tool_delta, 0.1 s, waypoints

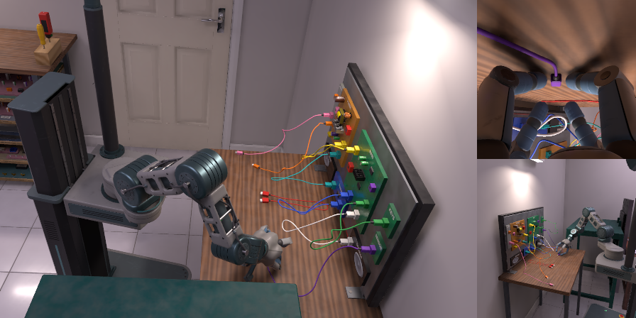R 214 1036 846, 43 68 60, -34 -49 80, 42, tips 0 -31 158, 30 0 157, 0 30 158, -30 0 157. Base. Camera 1068, 6 62 78, 100 -9 0

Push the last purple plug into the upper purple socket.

R502498503499501502492t500507500i494500500m500494500r505500500 B500500500
